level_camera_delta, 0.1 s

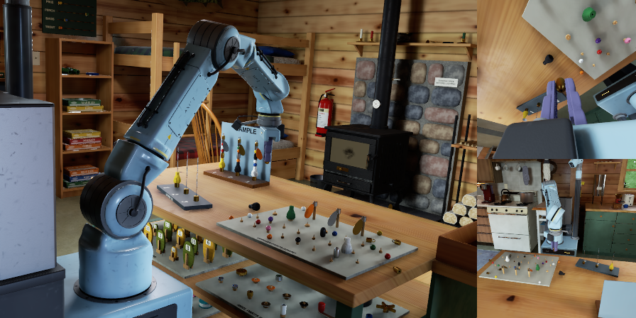R 96 261 1411, 0 100 -1, 8 -1 -100, 13. Base. Camera 432, 1 19 98, 100 -6 0

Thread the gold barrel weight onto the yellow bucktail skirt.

R449496536500488500497 B500500500
